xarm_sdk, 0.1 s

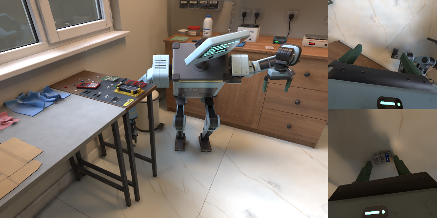R 44 -537 33, -1 0 -100, -72 69 0, 61. L 365 416 728, 0 0 -100, 0 -100 0, 110. Base. Camera 1498 -143 1288, -85 -6 -52, -5 100 -3
right.set_servo_cartesian([44.0, -537.0, 32.7, 179.8, -0.3, -133.8])
right.set_gripper_position(474)
left.set_servo_cartesian([365.3, 416.2, 727.6, -180.0, -0.1, 0.1])
left.set_gripper_position(850)
base.move(0.0, 0.0, 0.0)

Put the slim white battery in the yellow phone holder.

right.set_servo_cartesian([43.1, -536.8, 26.7, 179.9, -0.3, -133.7])
left.set_servo_cartesian([365.3, 416.2, 727.4, -180.0, -0.1, 0.1])
base.move(0.1, 0.0, 0.0)
